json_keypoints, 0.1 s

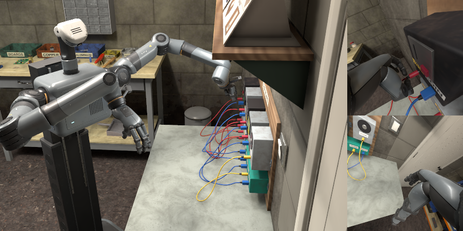R 501 -49 341, 0 0 -100, 100 0 0, 96, tips 17 -13 122, 29 106 123, 6 107 125, -18 107 121. L 383 752 191, 23 18 -96, 54 -84 -3, 6, tips 24 -30 107, 25 -60 109, 6 -45 64, -14 -42 57. Base. Camera 1385 -761 1002, -62 64 -45, 73 68 -3
{"right": {"points": [501.5, -49.1, 461.1, 443.5, -49.1, 341.2, 559.5, -49.1, 341.1], "thumb": [16.8, -12.7, 121.9], "index": [29.1, 106.0, 123.5], "middle": [5.6, 107.0, 124.6], "ring": [-18.0, 106.8, 121.1]}, "left": {"points": [354.8, 730.1, 306.0, 390.0, 740.6, 191.0, 375.9, 762.7, 191.7], "thumb": [24.4, -29.9, 107.1], "index": [25.1, -60.0, 109.0], "middle": [5.6, -45.1, 63.6], "ring": [-13.5, -42.4, 56.6]}, "base": [0.0, 0.0, 0.000]}

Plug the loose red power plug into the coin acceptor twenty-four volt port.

{"right": {"points": [501.7, -48.7, 461.1, 443.7, -48.8, 341.1, 559.7, -48.7, 341.1]}, "left": {"points": [354.9, 730.2, 305.4, 389.7, 741.0, 190.4, 375.8, 762.6, 191.0], "thumb": [19.3, -30.9, 107.1], "index": [25.1, -61.9, 108.5], "middle": [5.6, -45.2, 69.6], "ring": [-13.5, -41.4, 61.5]}, "base": [-0.1, 0.0, 0.000]}
